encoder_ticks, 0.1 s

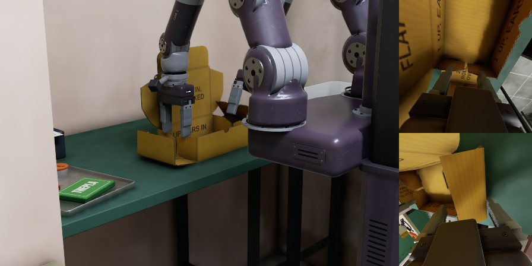R joints 4 21 27 104 42 38 -42, 412 -125 81, -1 42 -91, 3 -91 -42, 94. L joints -11 23 27 96 0 35 -77, 438 112 77, 0 0 -100, -100 -3 0, 60. Torso joints 656. Base. Camera -617 1068 443, 69 -68 -26, -71 -71 -1
2097,2289,2356,3228,2522,2485,1575,94,1919,2304,2356,3136,2046,2445,1173,60,656,0,0,2048

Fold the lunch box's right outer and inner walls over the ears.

2084,2279,2355,3226,2557,2517,1566,94,1921,2318,2363,3131,2046,2431,1173,61,655,0,0,2048
